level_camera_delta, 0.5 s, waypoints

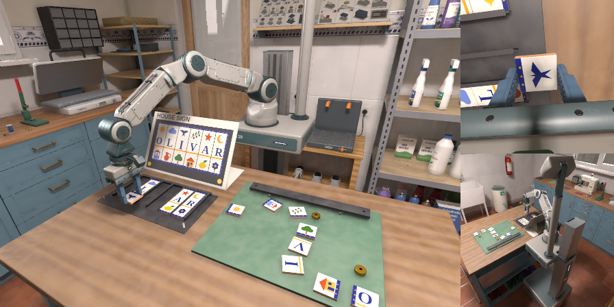R -338 462 677, 0 100 -1, -48 0 -88, 49. Base. Camera 531, -1 43 90, 100 3 0

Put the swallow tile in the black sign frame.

R490534502500499501490 B500500500
